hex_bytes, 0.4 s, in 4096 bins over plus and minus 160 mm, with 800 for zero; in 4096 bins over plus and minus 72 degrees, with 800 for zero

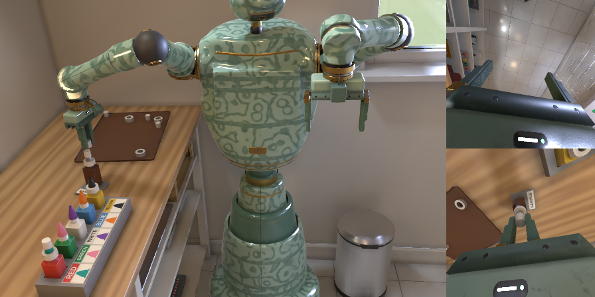R -473 690 1317, -1 100 0, -35 0 -94, 20. L 226 506 982, 0 100 0, 99 0 -12, 110. Base. Camera 1746, -3 49 87, 100 6 0

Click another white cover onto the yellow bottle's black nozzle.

AB6BF377F8057FA72EFFF800800800800800800000800800800
